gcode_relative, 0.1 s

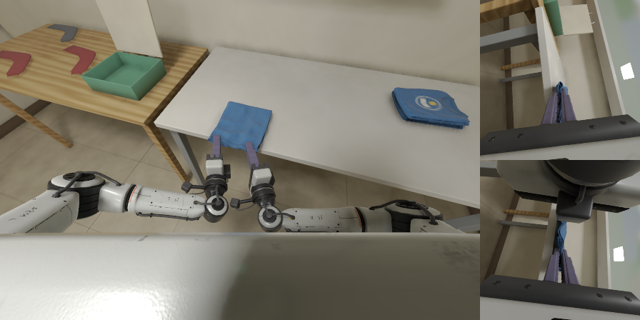R 486 -31 801, 98 19 -8, 8 -3 100, 7. L 518 84 802, 99 6 -8, 8 -3 100, 7. Base. Head 0 58. Camera 139 0 1267, 53 0 -85, 0 -100 0

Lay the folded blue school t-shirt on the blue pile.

T1 G91 G1 X0.4 Y-0.9 Z7.1 A0.9 B2.0 C0.0 S6.3
T2 G91 G1 X0.7 Y0.2 Z8.3 A1.0 B2.5 C0.1 S6.5
